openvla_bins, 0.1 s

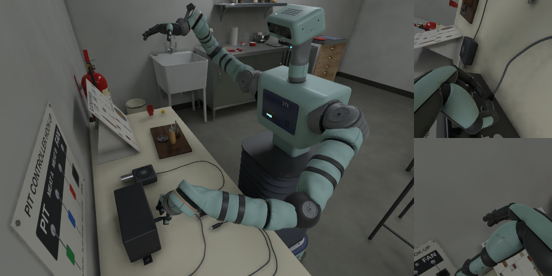R -188 -377 789, -31 77 -55, -95 -22 22, 81, tips 13 -10 103, 18 89 104, 3 90 105. L -144 251 661, -37 86 36, 43 50 -75, 5, tips 18 -27 90, 15 -52 92, 5 -38 53. Base. Camera 625, 0 -83 -56

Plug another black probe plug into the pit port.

128 128 128 128 128 128 255 128 128 128 128 128 128 128 128 128 142 125 127 128 127 129 40 127 128 128 128 128 128 128 128 128 128 128 128
